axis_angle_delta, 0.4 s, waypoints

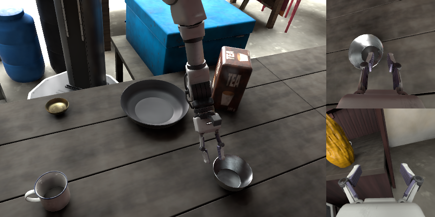R 592 -339 63, 69 72 -7, 69 -69 -21, 96. L 439 791 91, 55 46 -70, 50 -85 -16, 36. Camera 988 733 755, -71 -16 -68, -30 95 9

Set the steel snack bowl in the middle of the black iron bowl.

right position: 0.0 0.0 0.0
left position: 3.4 2.5 -4.7
